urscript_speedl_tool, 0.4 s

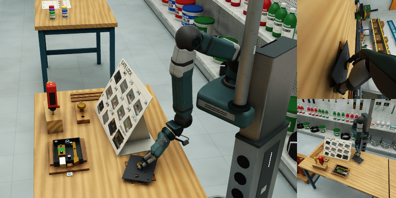R 17 1053 1374, -65 75 12, -29 -11 -95, 54, tips 15 1 125, 16 96 126, 6 44 69. Base. Camera 1080, 2 48 87, 100 -3 0

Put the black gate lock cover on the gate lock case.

speedl(in_tool([-0.001, -0.001, -0.001, 0.01, 0.02, 0.02]), a=5)
rq_move(153)
set_thumb([0.000, 0.000, 0.000])
set_index([0.000, -0.004, 0.000])
set_middle([0.000, 0.000, -0.007])
set_base([0.000, 0.000, 0.000])
